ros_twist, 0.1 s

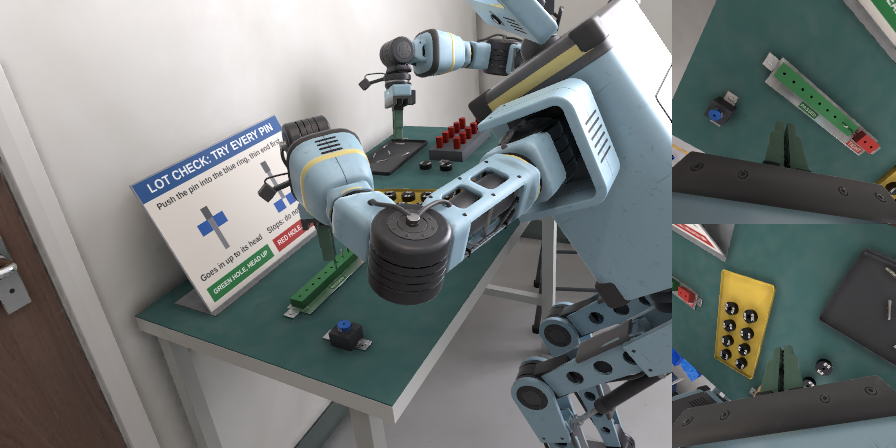R 540 -119 123, -9 36 -93, 65 -68 -33, 3. L 392 424 102, -1 1 -100, 43 -90 -1, 3. Base. Camera -161 1093 575, 56 -71 -44, -82 -55 -16

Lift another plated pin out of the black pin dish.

right_twist: {linear: {x: -0.065, y: 0.074, z: 0.031}, angular: {x: 0.19, y: 0.82, z: -1.56}}
right_gripper: {position: 0.000}
left_twist: {linear: {x: 0.147, y: -0.189, z: -0.006}, angular: {x: 0.01, y: 0.04, z: 0.18}}
left_gripper: {position: 0.000}
cmd_vel: {linear: {x: 0.000, y: 0.000}, angular: {z: 0.00}}
